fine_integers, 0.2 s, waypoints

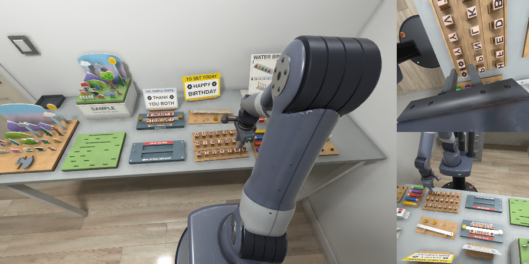R 419 -67 83, 0 1 -100, 100 6 0, 30. Base. Camera 16 148 685, 62 -5 -78, -7 -100 0
41916,-6653,8329,-21468,-22853,-84,2959,0,0,0

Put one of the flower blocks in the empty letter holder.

42049,-7029,6684,-21801,-22608,31,2959,1,1,-1
